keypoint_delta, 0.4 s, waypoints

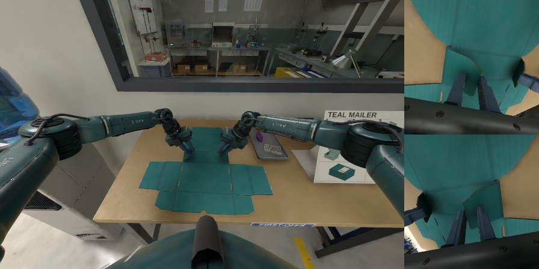R 94 473 440, -46 89 2, 88 47 -5, 20. L -59 473 449, 46 89 -2, 89 -46 -4, 23. Base. Head 2 40. Camera 526, 0 64 77, 100 0 0

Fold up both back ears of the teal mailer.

R482527501503502500495498500 L518529499497502499505498499 B500500500 E500500
